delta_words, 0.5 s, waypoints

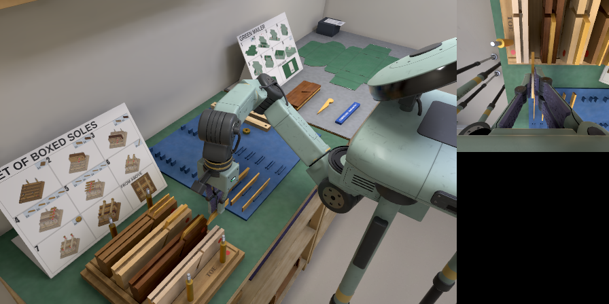R -5 668 590, 1 100 1, -81 0 58, 4. Base. Camera 831, 2 64 77, 100 -3 0

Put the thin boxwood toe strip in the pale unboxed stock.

R left 18 down 6 near 63 tipaway 0 close 4 B500500500
